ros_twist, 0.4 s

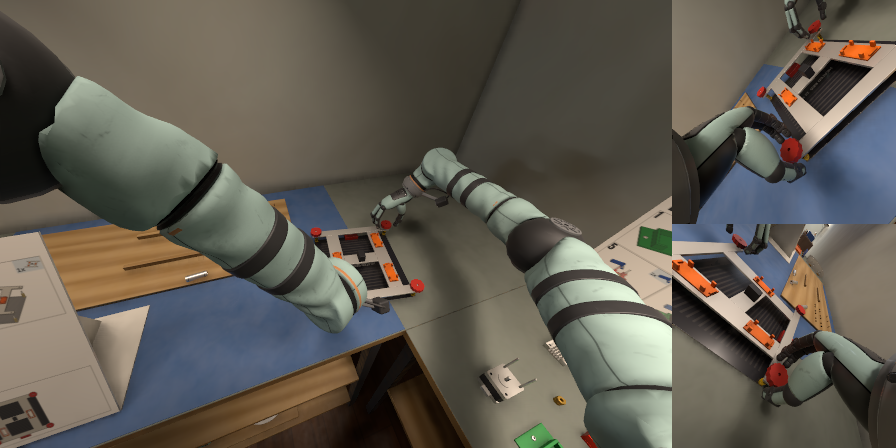R 641 -287 50, 0 0 -100, 13 99 0, 40, tips 13 13 104, 20 66 106, 6 65 106. L 438 -73 50, 0 0 -100, -100 3 0, 40, tips 13 -13 104, 20 -65 105, 6 -65 105. Base. Head -12 30. Camera 192 -21 482, 72 -18 -67, -20 -98 4

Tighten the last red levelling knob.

right_twist: {linear: {x: 0.002, y: -0.002, z: -0.002}, angular: {x: 0.00, y: 0.00, z: -0.02}}
right_gripper: {position: 0.026}
right_thumb: {thumb_x: 0.000, thumb_y: 0.011, thumb_z: 0.000}
right_index: {index_x: 0.000, index_y: -0.016, index_z: 0.000}
right_middle: {middle_x: 0.000, middle_y: -0.006, middle_z: -0.002}
left_twist: {linear: {x: -0.003, y: -0.002, z: 0.002}, angular: {x: 0.00, y: 0.00, z: -0.02}}
left_gripper: {position: 0.025}
left_thumb: {thumb_x: 0.000, thumb_y: -0.015, thumb_z: 0.000}
left_index: {index_x: 0.000, index_y: 0.017, index_z: 0.000}
left_middle: {middle_x: 0.000, middle_y: 0.017, middle_z: 0.000}
cmd_vel: {linear: {x: 0.000, y: 0.000}, angular: {z: 0.000}}
head: {pan: 0.00, tilt: 0.00}
